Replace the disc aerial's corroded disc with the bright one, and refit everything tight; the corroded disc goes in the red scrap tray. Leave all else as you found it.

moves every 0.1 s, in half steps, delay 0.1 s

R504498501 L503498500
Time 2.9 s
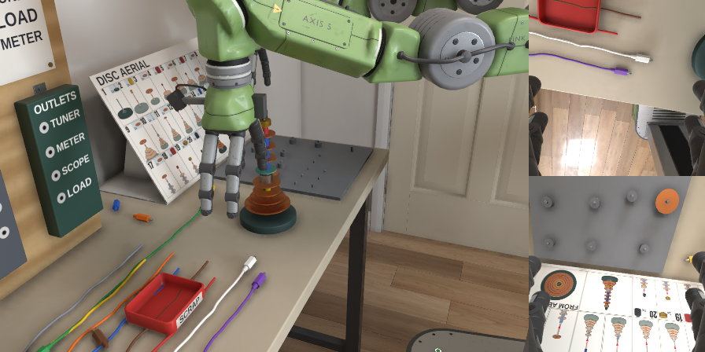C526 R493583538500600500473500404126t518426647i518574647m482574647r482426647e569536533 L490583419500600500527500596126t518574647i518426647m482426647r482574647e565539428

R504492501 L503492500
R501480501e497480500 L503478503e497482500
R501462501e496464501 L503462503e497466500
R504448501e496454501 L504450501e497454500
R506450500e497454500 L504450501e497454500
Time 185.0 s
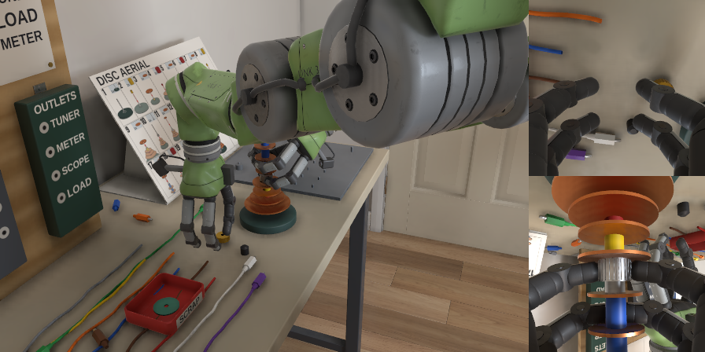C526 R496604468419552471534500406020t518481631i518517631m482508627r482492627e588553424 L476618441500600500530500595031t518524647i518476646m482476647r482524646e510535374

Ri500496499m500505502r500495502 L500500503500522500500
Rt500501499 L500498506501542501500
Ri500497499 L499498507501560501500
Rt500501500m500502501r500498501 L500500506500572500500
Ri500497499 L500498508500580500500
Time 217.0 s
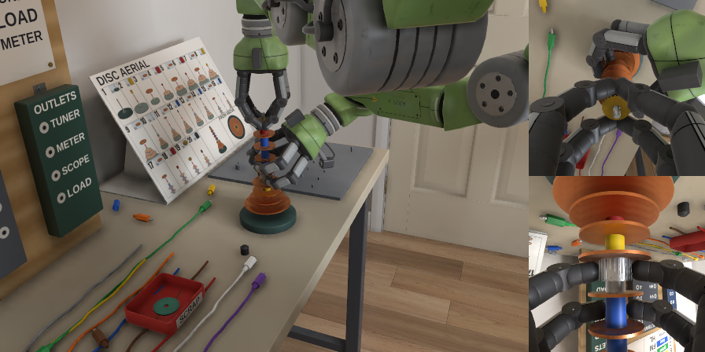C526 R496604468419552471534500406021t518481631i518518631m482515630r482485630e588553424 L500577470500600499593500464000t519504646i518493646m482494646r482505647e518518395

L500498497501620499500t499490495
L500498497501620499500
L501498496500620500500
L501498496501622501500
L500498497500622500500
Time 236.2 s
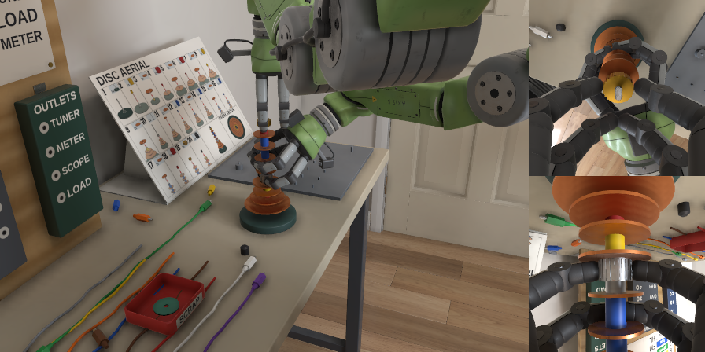C526 R495604468419552471534500406019t519482631i518517631m482507628r482492628e588553424 L505578470500600500503500600026t519522646i518480647m482494647r482509647e520531395

Lt500488497i500518494m500518491r500484492
Lt500477491i500533484m500532479r500470481
Lt500471485i500541475m500540469r500461471
Lm500538470r500462472
Lt499474487i500537478m500536473r500464475
Ri500490495 L501496496501510499500t499479491i500531484m500531479r500470481
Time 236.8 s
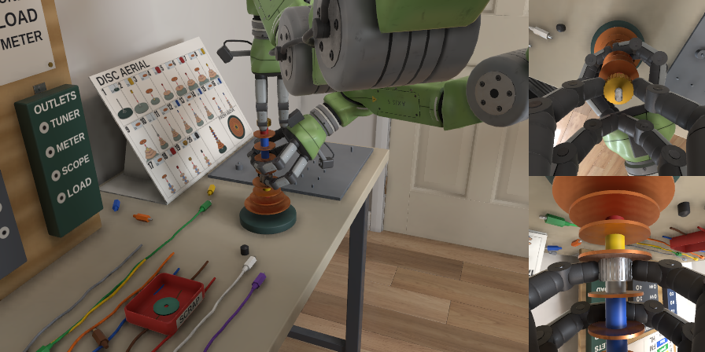C526 R495604468419552471534500406019t519482631i518517631m482507628r482492628e588553424 L504578470500600499503501600019t519518645i518483646m482497646r482506646e520531395

L503496494501522499500t499477489i500535481m500534476r500466478
L503496491500528500500t500474487i500539477m500537472r500463474
L503496491501528501500t500472486i500540475m500539470r500461472
L501498493501528501500
L501496493500528500500t500475487i500537478m500536473r500464475
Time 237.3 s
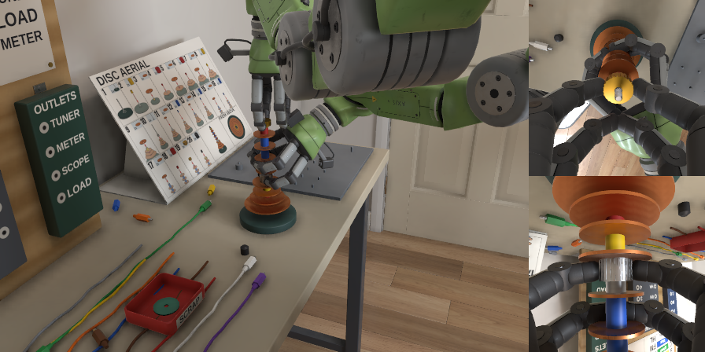C526 R495604468419552471533500406019t519482631i518517631m482507628r482492628e588553424 L505578469500600500525500597019t519518646i518484646m482497646r482506646e520533394

L498496493500528500500t500475488i500537479m500536474r500465476
Ri500489495m500499499r500501499 L498496493500526500500t499473486i500540475m500539470r500462472
L500496494500516500500
hold
hold
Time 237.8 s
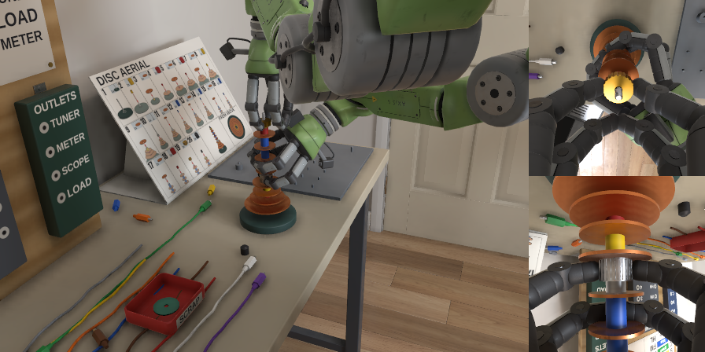C526 R495604468419552471533500406019t519482630i518517631m482507628r482492628e588553424 L504578468501600500541500591018t519518645i518484646m482497646r482506646e520533394

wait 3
L503496497
hold
hold
Lt500485494i500522490m500522487r500478488
Lt501500500i500501500m500501500r500499500
Lt500501500i500499500m500499500r500501500
Lt500502500i500499500m500499500r500501500
Li500499499m500499499r500501499
Lt500502499i500499499m500498499r500502499
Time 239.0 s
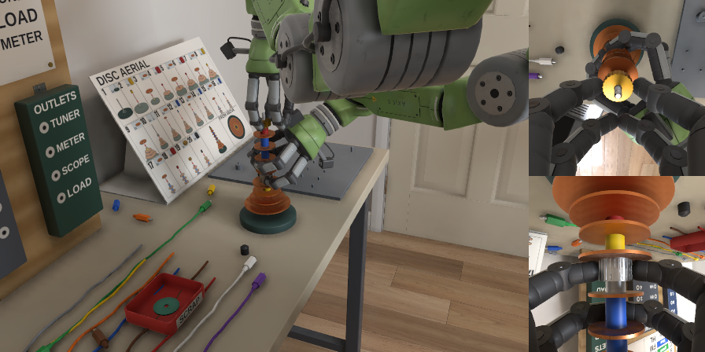C526 R496604468419552471533500406019t519482631i518517631m482507628r482492628e588553424 L505577468501600500541500591023t519520646i518481647m482495647r482509646e520533394

Lt499507500i500494500m500490500r500510500
Lm500484500r500513500
Lt500503501i500496501m500485501r500512501
Lt500499501i500500501m500490500
Lt500497500i500501500m500495500
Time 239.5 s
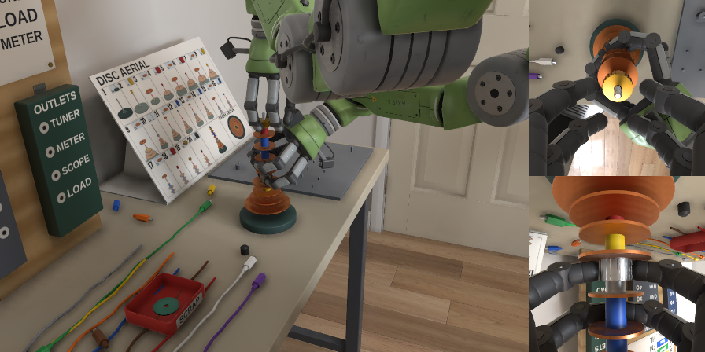C526 R496604468419552471534500406019t519482631i518517631m482507628r482492628e588553424 L505577468501600500541500591035t518527646i518475646m482482646r482520646e520533394

Lt500497500
hold
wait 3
Rt499505499i501489494m501499499r501501499
hold
hold
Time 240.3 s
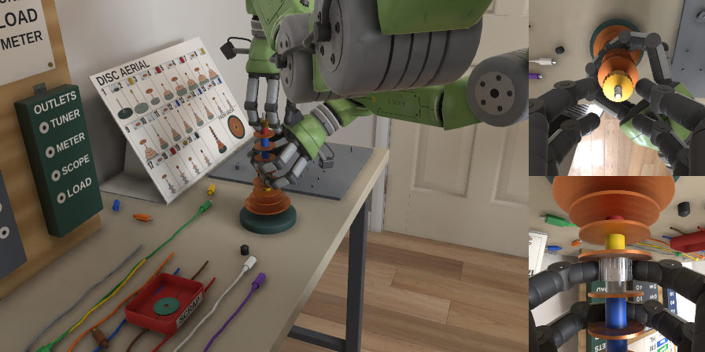C526 R496604468419552471534500406019t518481631i518517631m482507628r482492628e588553424 L504577468501600500541500591031t519523646i518477646m482477647r482523647e520533394

hold
Rt500503499i500494498m501500500 L500500497
Rt501500500i500500501r500501500
Rt500499500i500501500m500501500r500499500
Rt500498500i500502500m500502500r500498500
Rt500498500m500502500r500497500
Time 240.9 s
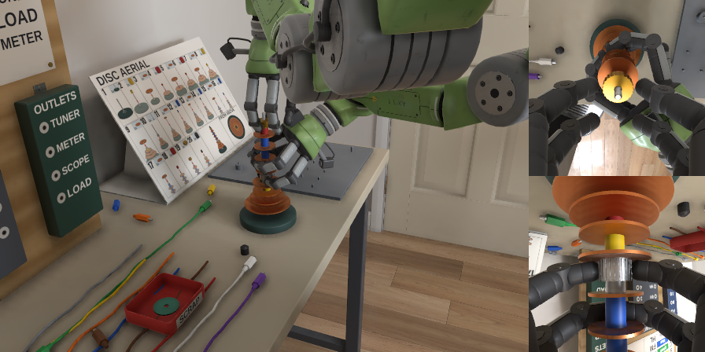C526 R496604468419552471533500406022t518480631i518518631m482508628r482492628e588553424 L504578468501600500541500591031t519523646i518477646m482477647r482523647e520533394

Ri500501500m500502500
Ri500501500
Rt500499500i500501500m500502500
Rm500501499r500499499
Ri500501500m500501499
Rt500499500
Rr500500499
hold
L501486496t500499500i500503499m500503499r500497499
L500468497t500495499i500508498m500508498r500492498
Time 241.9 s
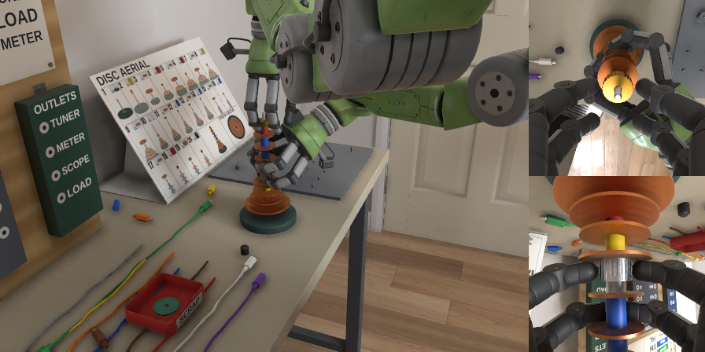C526 R496604468419552471534500406025t518478631i518519631m482511628r482488628e588553424 L504577468500600500541500591030t519523646i518477646m482477646r482523646e520533394

L500452497t500499500i500502500m500502500r500497500
Rm500499499r500501499 L500444494i500498501m500498501r500502501
L495452479500488500500t500502501
L484470456500470500500
Rr500501500e497502503 L473490433500452500500e492502448
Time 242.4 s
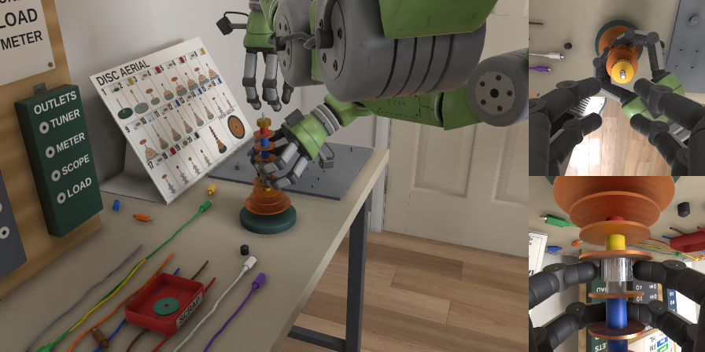C526 R496604468419552471534500406026t518478631i518520631m482511628r482489628e588553424 L503566464500600500532500595028t519522647i518478647m482478647r482522647e519529392

L466500414499440501500
Rt499500500m500499499 L466516414497432500500
L471538430499428499500
Rt500501500e497502503 L477560452499428499500e498512453
Rt501502500m500499500 L481580471499428499500
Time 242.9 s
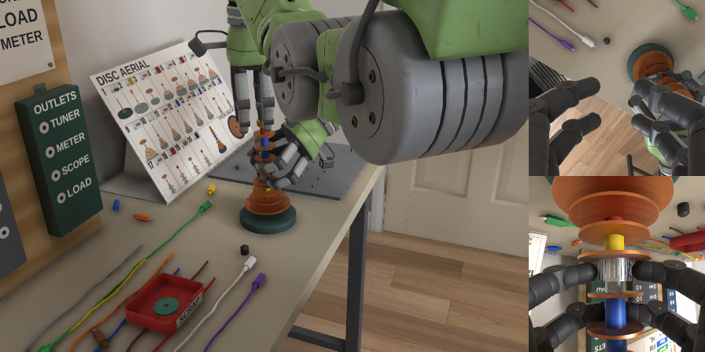C526 R496604468419552471534500406025t517478631i518520631m482510627r482489628e588553424 L495573446500600500472500596029t519522647i518478647m482478647r482522647e518533376

Ri500500501 L487592485499430501500
L491602494499432501500
Rt500501500i500500501r500502499 L493604502500434500500
L493604504501434501500
L496598504501440501500
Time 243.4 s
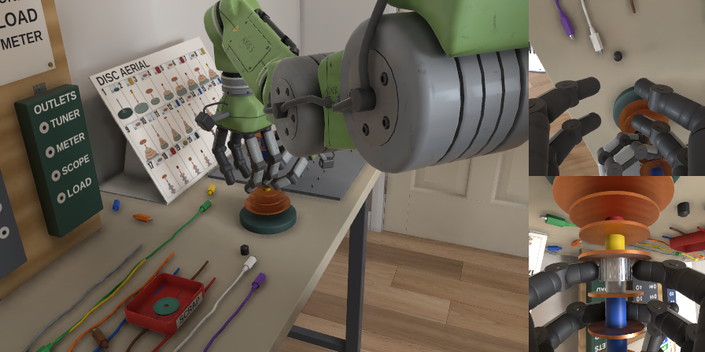C526 R496604468419552471534500406024t518480631i518520631m482510628r482489628e588553424 L492597445501600499425501566029t519522647i518477647m482478647r482522647e518539373

Rm500499499 L497590503501450501500
L499576501503466500500
Rr500501499 L500560500503484500500
Rt499501500 L501538499501496501500
L501514499
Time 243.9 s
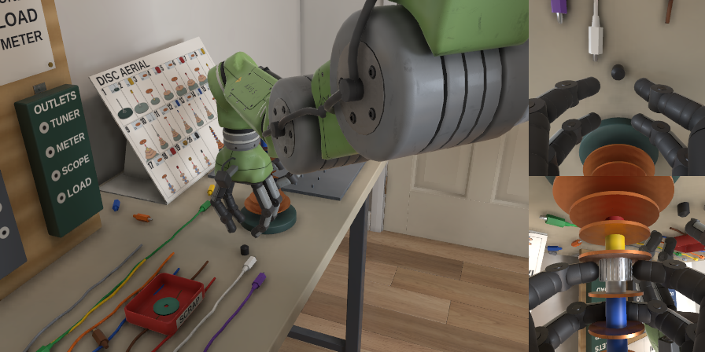C526 R496604468420552471534500406024t518480631i518520631m482510628r482489628e588553424 L491618446500600500408500539029t519522647i518477647m482478647r482522647e517545374

L501502499
hold
hold
Re497482506 L501510499e497486506
L500522497
L500526497
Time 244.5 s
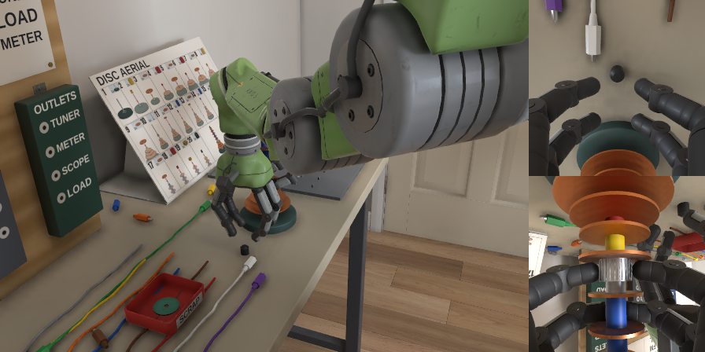C526 R496604468420552471534500406023t517480631i518519631m482510628r482489628e588551424 L492620446500600500408500539029t519522647i518477647m482478647r482522647e517543375

L501524496
L501520499
Rt501500500 L501518499
hold
L500502497
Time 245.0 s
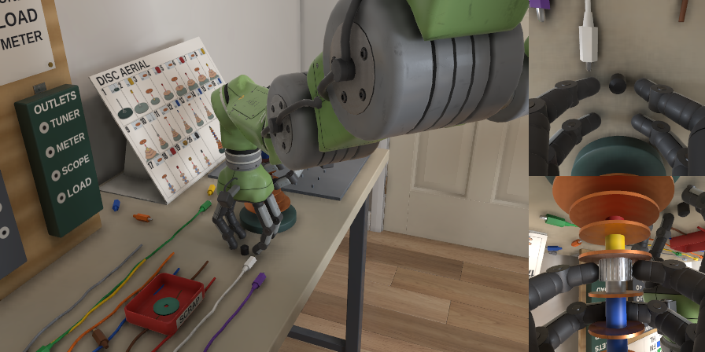C526 R496604468419552471534500406024t518480631i518520631m482510628r482489628e588551424 L492626446500600500408500539029t519522647i518477647m482478647r482522647e517544375

Rt500500499i500499500m500499499 L500500497
Lt500497500i500503500m500503500r500497500
Lt500495500i500505500m500505500r500495500
Lt500495500m500505500r500495500
Rm500499499 Lt500495500i500505500m500505500r500495500
Rt500501500 Lt500495500i500505500m500505500r500495500
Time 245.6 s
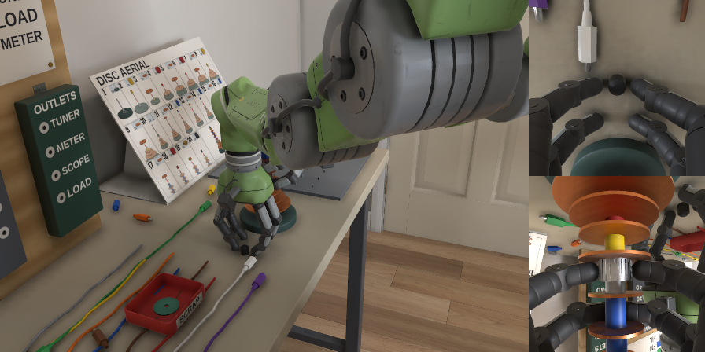C526 R496604468419552471534500406024t518480631i518519631m482510628r482489628e588551424 L491626446500600500408500539021t519518647i518481647m482481647r482518647e517544375

Lt500495500i500505500m500505500r500495500
Ri500500499 Lt500495500i500505500m500505500r500495500
Lt500499500i500501500m500505500r500495500
Lm500505500r500495500
Rr500501499 Lm500505500r500495500
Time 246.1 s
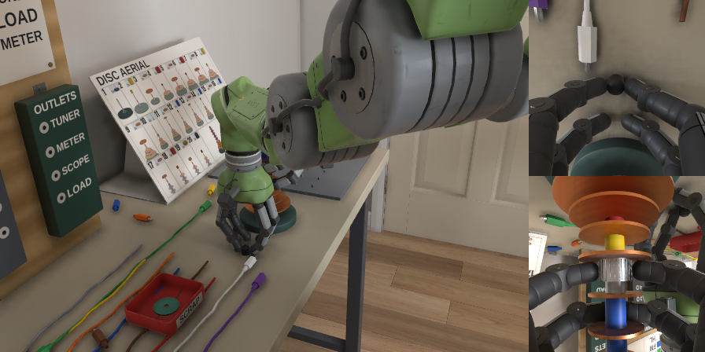C526 R496604468419552471534500406023t518480631i518519631m482510627r482489628e588551424 L491626446500600500408500539012t519513647i518484647m482488647r482512647e517544376

Ri500500501 Lm500505500r500495500
Lt500498499i500502499m500501499r500499499
Lt500494498i500508497m500506497r500494497
Rt501501500 Lt500490496i500514495m500512494r500488494
Lt500488495i500518493m500515493r500485493
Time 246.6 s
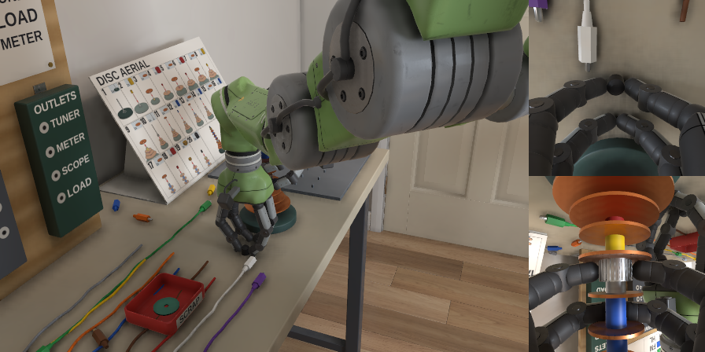C526 R496604468419552471534500406023t518480631i518519631m482510627r482489628e588551424 L491626446500600500408500539011t519512647i518485646m482493646r482506646e517544375

Li500517493m500514493r500486493
Lt500488495r500486493
Rr500500499
hold
Rt499500500 L503496497
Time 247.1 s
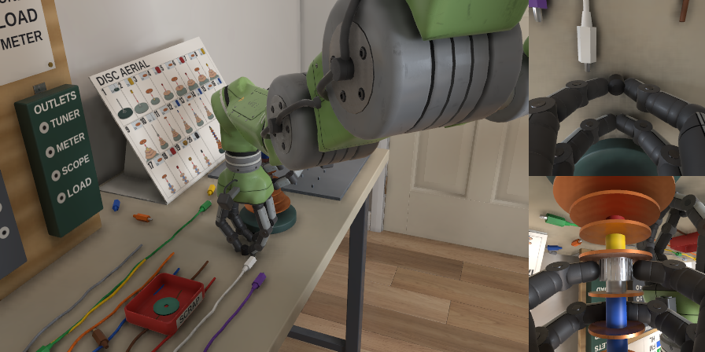C526 R496604468419552471534500406023t519480631i518519631m482510627r482489628e588551424 L491626446500600500408500539009t519512646i518486646m482494645r482505645e517544375

L503484497
L501466499500498500500t500490496i500513495m500511495r500489495
L499452499500492500500t500493497i500508497m500506497r500493497
L499442499500486500500t500494498r500494498
L497426497500472500500
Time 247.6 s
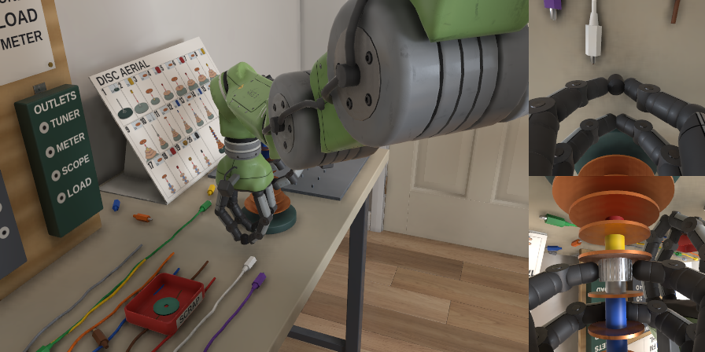C526 R496604468419552471534500406023t518480631i518519631m482510627r482489628e588551424 L491619446500600500407500536010t519512646i518486646m482494646r482506646e517543374

Rr500501500 L493410499500460500500t500493497i500510496m500508496r500492496
L493398499499454499500t500491496i500512496m500510496r500490495
Rm500499500 L493394499499450499500t500490496i500513495m500511495r500489495
Ri500501500 L491392497499448499500t500489495i500515494m500513494r500488494
L493394499499448499500t500488495i500517493m500514493r500486493
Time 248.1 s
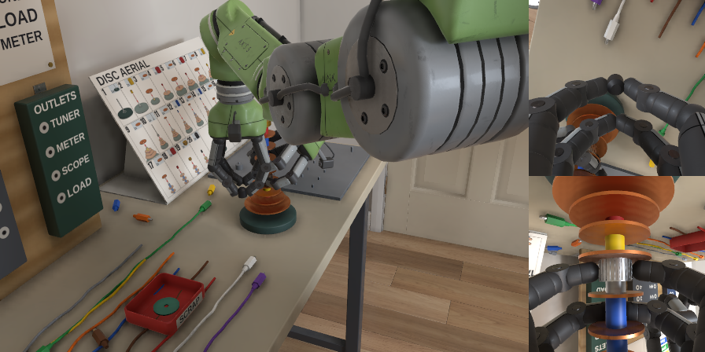C526 R496604468419552471534500406023t518480631i518519631m482510628r482489628e588551424 L490594446500600501400500498010t519511646i518486646m482494645r482505646e517536373

L494394503499446499500
L499394513499442499500
L505402530499436499500t500489495
L512418548500434500500
L521450570500436500500
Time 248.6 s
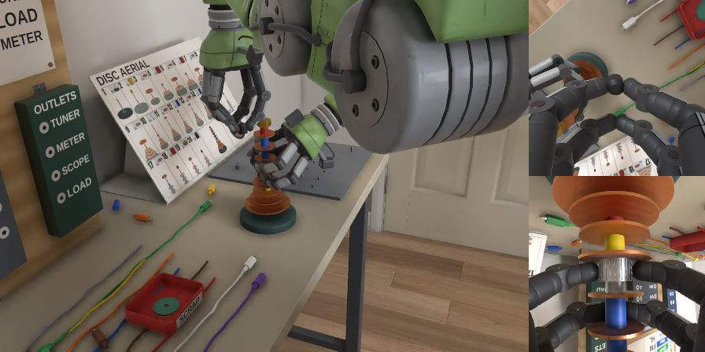C526 R496604468419552471534500406024t518480631i518519631m482510628r482489628e588551424 L490566453500600500418500443009t519511646i518486646m482494645r482505645e516517380

Rm500500499 L531480586499440499500
Rt501501500r500501499e497498503 L530498582500448500500e501466576
Re497496503 L525506569501460501500e502488561
Re497494503 L518518542503476500500e501504540
L509524520503488500500
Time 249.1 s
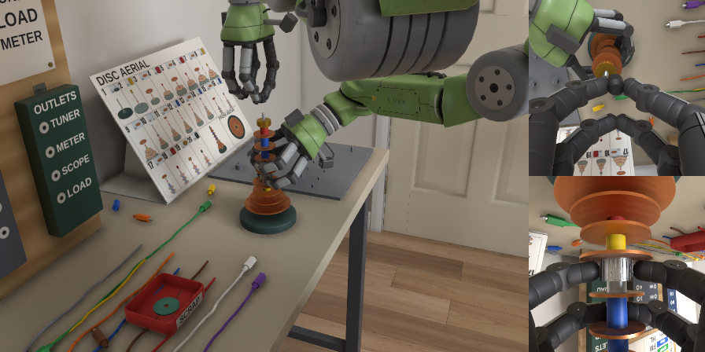C526 R496604468419552471534500406024t519480631i518520631m482511628r482489628e588551424 L496565472500600499448499415009t519511646i518486646m482494645r482505645e516508397

Ri500499500 L503520503
Lt500492497i500512496m500509496r500491496
Rm500499499 Lt500495498i500507498m500505498r500495498
hold
Rt499500500 L500500497i500508497
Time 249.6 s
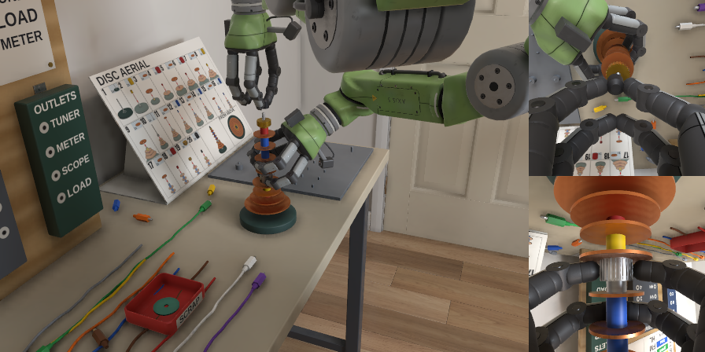C526 R496604468419552471534500406023t519480631i518520631m482511628r482489628e588551424 L496568472500600500449500414010t519512647i518485647m482494646r482506646e516510397

L499504496
L496508496
Rm500498499 L497512494
L499512496
L500512494
